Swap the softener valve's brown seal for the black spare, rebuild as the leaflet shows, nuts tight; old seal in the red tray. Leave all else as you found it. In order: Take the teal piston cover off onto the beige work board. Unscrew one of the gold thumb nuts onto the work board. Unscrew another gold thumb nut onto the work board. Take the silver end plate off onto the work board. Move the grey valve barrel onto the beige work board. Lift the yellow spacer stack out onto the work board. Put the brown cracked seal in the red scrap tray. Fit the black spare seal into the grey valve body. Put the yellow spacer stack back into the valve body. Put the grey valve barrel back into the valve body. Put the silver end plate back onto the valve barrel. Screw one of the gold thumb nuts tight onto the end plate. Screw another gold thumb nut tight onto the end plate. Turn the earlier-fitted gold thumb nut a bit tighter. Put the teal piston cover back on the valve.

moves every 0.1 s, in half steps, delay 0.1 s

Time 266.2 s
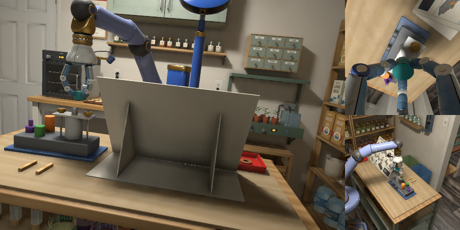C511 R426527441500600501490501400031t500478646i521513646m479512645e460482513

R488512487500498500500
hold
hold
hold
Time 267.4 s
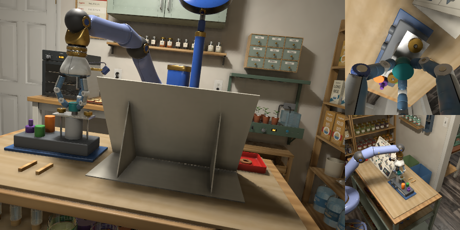C511 R425538440500600501491501400031t500478646i521512646m479512645e459482513

R500514500
R500512500
hold
hold
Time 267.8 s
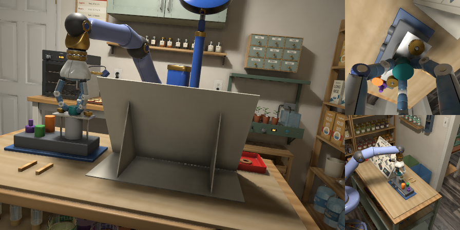C511 R425540440500600500491500400031t500478646i521512646m479512645e460482513

hold
R500500500
hold
hold
hold
R500500500
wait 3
Rt500509496i488492495m511494496
Rt500503499i496498499m503498499
Rt500499500i501500500m499500500
Rt500499500i501501500m499501500
Rt500498500i502501500m499501500
Rt500498500i502501500m498501500
Rt500492500i505503500m494503500
Rt500491500i506504500m493504500
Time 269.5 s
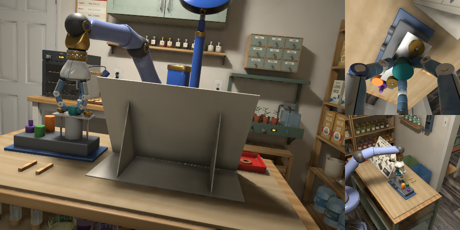C511 R425540440500600501491501400038t500474646i524514646m476514646e460482513

Ri506503500
hold
R500494500
R500474500t500499500
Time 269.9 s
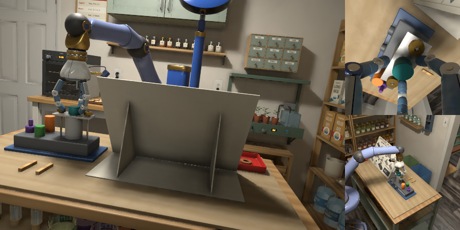C511 R425540440500600501491501400053t500466646i530517646m470517646e460482513

R501454504
R506444513
R514442529m500500501
R525436553
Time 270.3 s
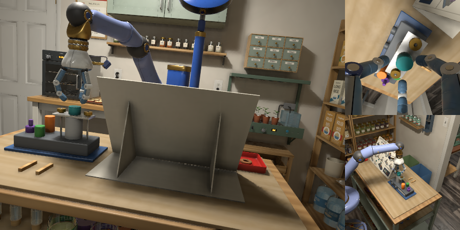C511 R426530441500600500491500400054t500465646i530517646m469518646e460482513

R533430572
R537430582
R536440580
R533454572
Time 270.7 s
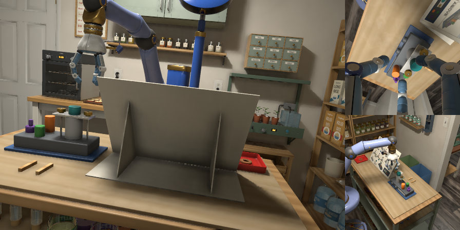C511 R433517456499600500491500400054t500465646i530517646m469518647e466471527

R528470561
R520492546
R514508530
R508510515
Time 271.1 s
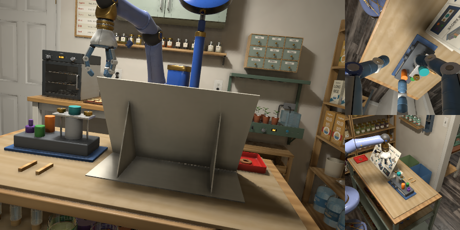C511 R438512469499600500491500400054t500465646i530517646m469518647e472464541

R503504506
hold
hold
hold
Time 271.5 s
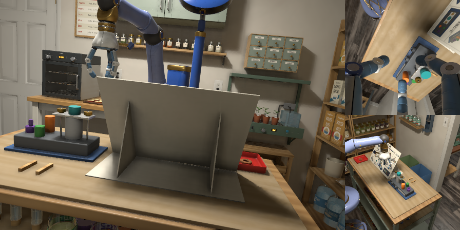C511 R438513469499600501491500400054t500465646i530517646m469518647e472464542

hold
hold
hold
hold
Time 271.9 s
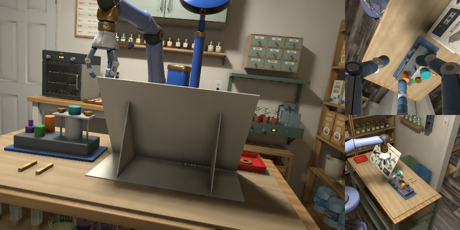C511 R438513469500600501491501400054t500465646i530517646m469518647e472464542

hold
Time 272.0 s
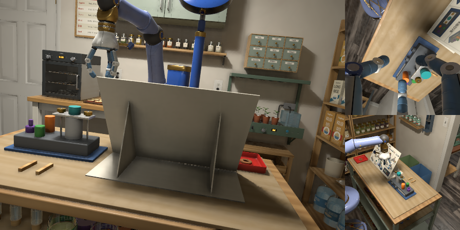C511 R438513469500600501491501400054t500465646i530517646m469518647e472464542

hold
hold
hold
R500500500
done
